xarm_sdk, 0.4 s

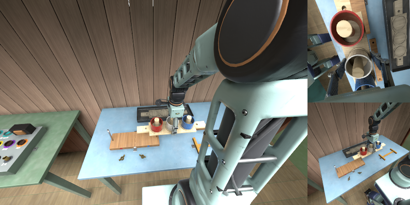R 373 -6 197, -1 -1 -100, 100 1 -1, 85. Base. Camera 3 129 718, 74 -6 -67, -8 -100 0
arm.set_servo_cartesian([372.9, -6.1, 197.1, -179.7, 0.7, 90.7])
arm.set_gripper_position(524)
base.move(0.0, 0.0, 0.0)

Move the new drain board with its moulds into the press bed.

arm.set_servo_cartesian([387.3, 92.3, 201.1, -179.8, 0.2, 90.9])
arm.set_gripper_position(467)
base.move(-0.1, 0.0, 0.0)
